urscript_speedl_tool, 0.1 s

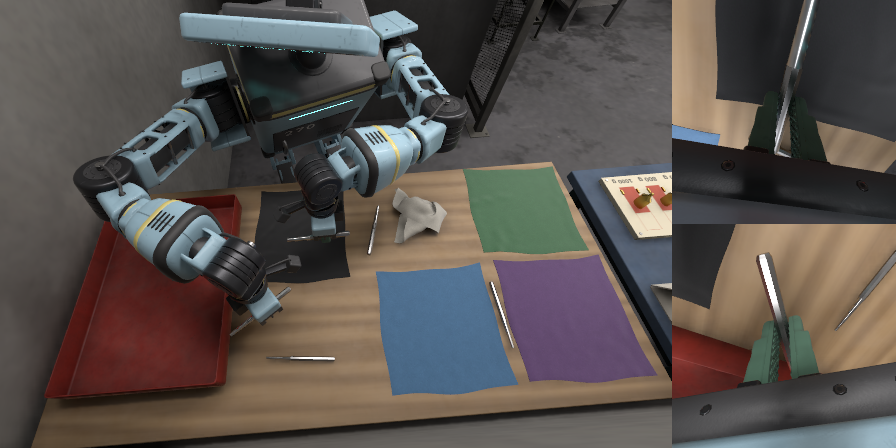R -173 655 188, -1 100 0, 65 0 -76, 11. L -51 665 363, 0 100 0, -10 0 99, 13. Base. Camera 1597, -3 86 51, 100 4 0

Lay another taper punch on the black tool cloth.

speedl(in_tool([-0.104, -0.083, -0.008, -0.02, 0.02, 0.57]), a=5) # right
rq_move(255) # right
speedl(in_tool([0.144, 0.015, 0.058, 0.00, 0.00, 0.00]), a=5) # left
rq_move(255) # left
set_base([0.000, 0.000, 0.00])
